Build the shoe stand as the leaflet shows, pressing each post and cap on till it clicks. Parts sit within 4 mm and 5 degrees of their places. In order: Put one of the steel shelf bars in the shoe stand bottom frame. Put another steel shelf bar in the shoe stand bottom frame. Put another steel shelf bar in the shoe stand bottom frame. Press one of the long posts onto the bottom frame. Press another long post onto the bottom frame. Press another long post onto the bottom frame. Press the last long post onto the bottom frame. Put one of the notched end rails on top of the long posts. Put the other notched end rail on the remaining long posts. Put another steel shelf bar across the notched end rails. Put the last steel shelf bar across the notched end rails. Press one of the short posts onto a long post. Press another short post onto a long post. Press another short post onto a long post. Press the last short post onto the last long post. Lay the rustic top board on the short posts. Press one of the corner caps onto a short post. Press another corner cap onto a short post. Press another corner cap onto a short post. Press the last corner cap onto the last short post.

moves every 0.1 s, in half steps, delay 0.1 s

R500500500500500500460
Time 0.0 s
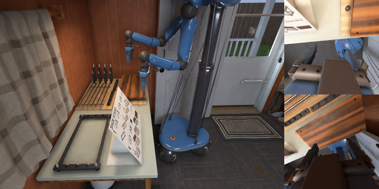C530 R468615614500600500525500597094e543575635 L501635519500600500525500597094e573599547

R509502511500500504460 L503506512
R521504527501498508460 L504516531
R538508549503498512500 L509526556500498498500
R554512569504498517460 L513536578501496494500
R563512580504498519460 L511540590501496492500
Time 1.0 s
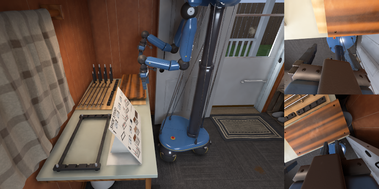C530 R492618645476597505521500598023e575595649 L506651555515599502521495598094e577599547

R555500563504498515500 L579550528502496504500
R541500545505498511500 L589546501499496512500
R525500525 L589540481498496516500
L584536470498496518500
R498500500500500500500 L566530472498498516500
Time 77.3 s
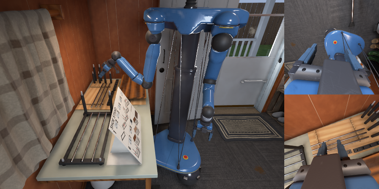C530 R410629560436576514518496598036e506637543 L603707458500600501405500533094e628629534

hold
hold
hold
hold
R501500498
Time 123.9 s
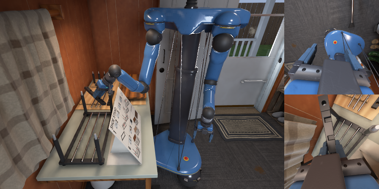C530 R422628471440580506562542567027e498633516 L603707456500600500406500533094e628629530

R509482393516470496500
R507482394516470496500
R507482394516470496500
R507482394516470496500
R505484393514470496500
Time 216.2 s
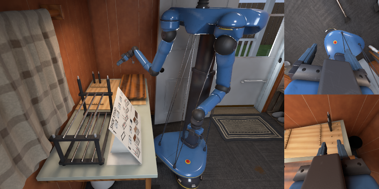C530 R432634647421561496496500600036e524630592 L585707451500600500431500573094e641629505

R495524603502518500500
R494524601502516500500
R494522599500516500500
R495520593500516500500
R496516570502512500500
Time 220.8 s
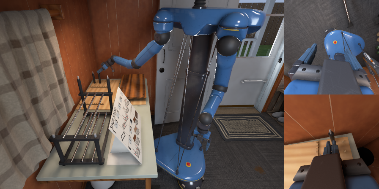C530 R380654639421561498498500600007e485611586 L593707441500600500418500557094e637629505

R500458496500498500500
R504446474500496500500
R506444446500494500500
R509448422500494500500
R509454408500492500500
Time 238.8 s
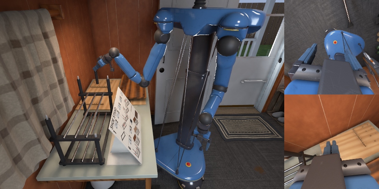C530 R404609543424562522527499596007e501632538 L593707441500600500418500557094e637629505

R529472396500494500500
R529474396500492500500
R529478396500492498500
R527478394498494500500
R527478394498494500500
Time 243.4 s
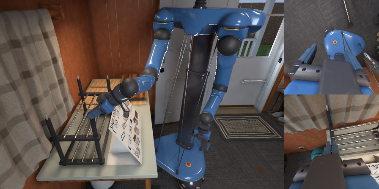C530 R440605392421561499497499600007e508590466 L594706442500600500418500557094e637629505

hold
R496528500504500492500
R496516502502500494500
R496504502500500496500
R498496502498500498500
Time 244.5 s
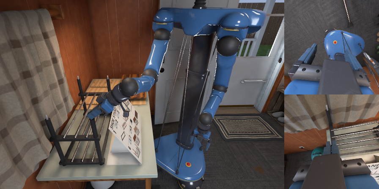C530 R439605392421562498497500600008e508591466 L593707441500600500418500557094e637629505

R502498502
R516488500
R532476502498500500500
R536474520494500500500
R526480542488500500500
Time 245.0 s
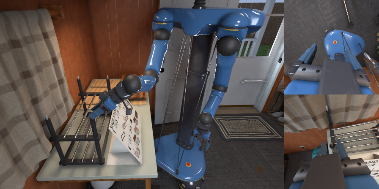C530 R444601393421562497497501600036e510592466 L593707441500600500418500557094e637629505

R507494570482500500500
R489506590478500500495
R481514600474500500500
R483514600474502500500
R485512596474502500500
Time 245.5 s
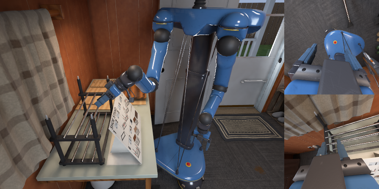C530 R443602415422560484497522598033e511612482 L593707441500600500418500557094e637629505

R487510590476500500500
R489508570482500500500
R492506546488502500500
R494504522
hold
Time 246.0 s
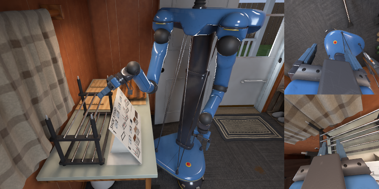C530 R440604433422557474497539592031e512625500 L593707441500600500418500557094e637629505

hold
R502498500
hold
B500504494
B499510482
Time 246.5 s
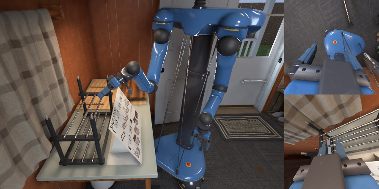C530 R440604434422557474498538592031e512625501 L593707441500600500418500557094e637629505

B499518469
B499524458
B498530448
B498535440
B498538434
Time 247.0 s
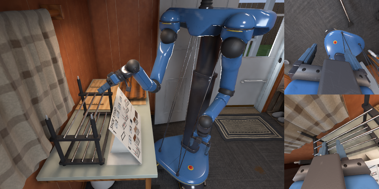C530 R438604449419557487512538592031e518625504 L590707433500600500428500569094e643629492

B499540429
B499542427
B499542427
B498541428
B498538433
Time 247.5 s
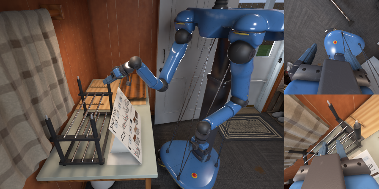C530 R441604477418557510537538585031e532625508 L582707420500600500449500586094e649629463

B499534439
B499529447
B499524457
R497502502 B499518468
B499511480
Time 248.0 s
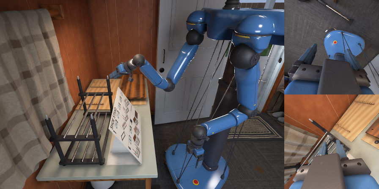C530 R447604497422557526553538575031e544625509 L574707412500600500468500595094e648629438

hold
hold
hold
hold
hold
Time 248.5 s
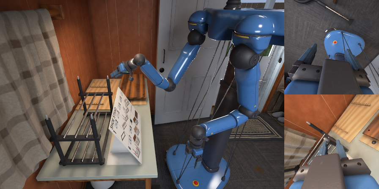C530 R448604500423557528555538574031e546625508 L573707412500600500470500596094e647629435

hold
hold
hold
hold
E502500
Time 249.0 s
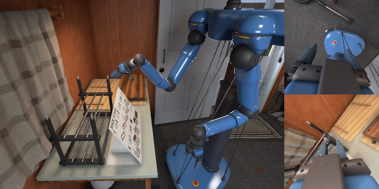C530 R448604500423557528555538574031e546625508 L573707411500600500470500596094e647629435

E519501
E547503
E574504
E586505
E574504
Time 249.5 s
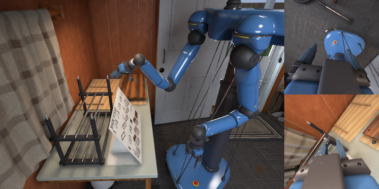C530 R448604500423557528555538574031e546625508 L573707411500600500470500596094e647629435

E546503
hold
hold
hold
hold
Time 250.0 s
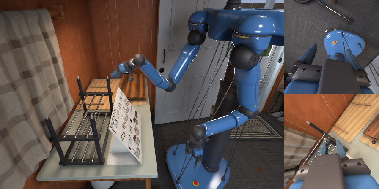C530 R448604500423557528555538574031e546625508 L573707411500600500470500596094e647629435

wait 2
R507504519497500503500
R516512541493500506500
R524518566489500507500
R530524583486500510500
R536526590482500510500
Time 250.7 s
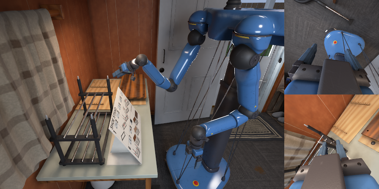C530 R451606508421556525554544572031e551629514 L573707411500600500470500596094e647629435

R540526589481502509500
R542526589483502506500
R543528586483502506500
R547528585483504506500
R550526587482504504500
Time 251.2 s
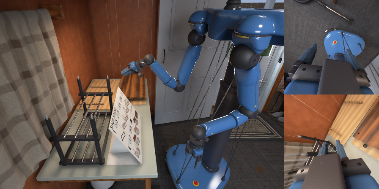C530 R462614533417553516550560563031e570636527 L573707412500600500470500596094e647629435

R550526587480504503500
R549526585480504503500
R551526584482504502500
R551528584482504502500
R551528583480504503500
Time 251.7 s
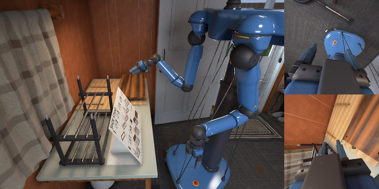C530 R476621558416553509550572549031e585638529 L573707412500600500470500596094e647629435

R551530583480504503500
R550536581482504504500
R550542579481504507500
R547546575482504510500
R544552574482504512500
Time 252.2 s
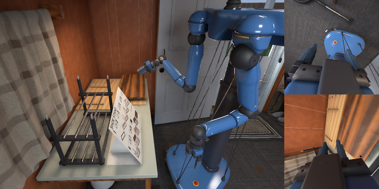C530 R490631581413550502548582532031e589638527 L573707412500600500470500596094e647629435

R543560568481502517500
R542564562482502519500
R536570557485504522500
R533574554485504524500
R532578548486504526500
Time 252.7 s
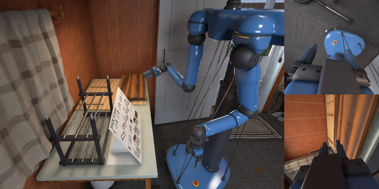C530 R502648599406534496533593516031e588638528 L573707412500600500470500596094e647629435

R531580542486504528500
R524580533488502528500
R519576526490502525500
R515560519490502519500
R511540512495502514500
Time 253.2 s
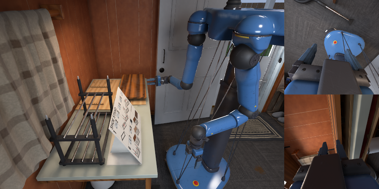C530 R509670610400507496507600503031e585637540 L573707412500600500470500596094e647629435

R505524505498502507500
R502512501499502502500
hold
R500502500
hold
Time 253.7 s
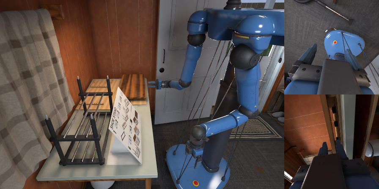C530 R511676612400500497500600500031e584636545 L573707411500600500470500596094e647629435

hold
hold
R483500498
R466500496498498500500
R453500495
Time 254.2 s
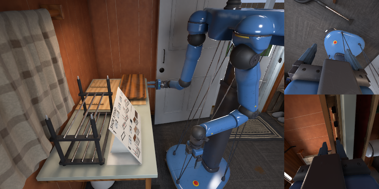C530 R508676612400500497500600500031e584636546 L573707411500600500470500596094e647629435

R448500496
R450500498
R456498498
R465498498
R471500501
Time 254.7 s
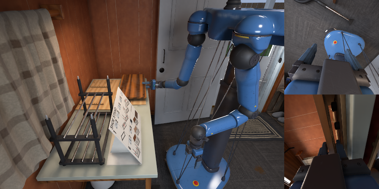C530 R495676611400500497500600499031e580635549 L573707412500600500470500596094e647629435

R484500502
R496500501
hold
R501498498500500500469
hold
R500500500
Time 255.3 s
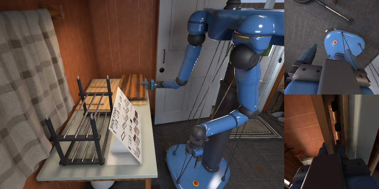C530 R492676611400500497500600499031e578635550 L573707412500600500470500596094e647629435

hold
hold
hold
hold
hold
R500480500499500504500
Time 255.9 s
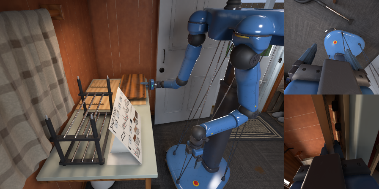C530 R492676611400500497500600500020e578635550 L573707411500600500470500596094e647629435

R500454498500500508500
R493422489499500515500
R486404477500500518500
R481390461
R477388454
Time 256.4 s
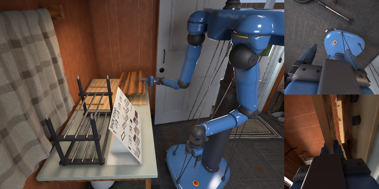C530 R489661608400498498498600499021e582637542 L573706412500600500470500596094e647629435

R474390451
R472392451
R472392451
R474394451
R476394450
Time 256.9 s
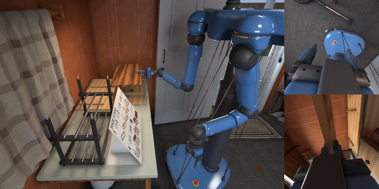C530 R481635594400498498498600499021e586638531 L573707412500600500470500596094e647629435

R475394448
R474398442
R473404437
R473408430
R472412425
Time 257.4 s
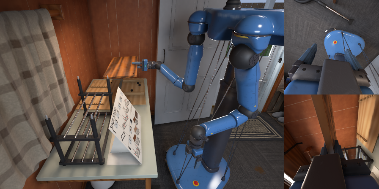C530 R474611579400498499498600499021e588638529 L573707412500600500470500596094e647629435

R472420416
R472428410
R473438406
R474448399
R475460395
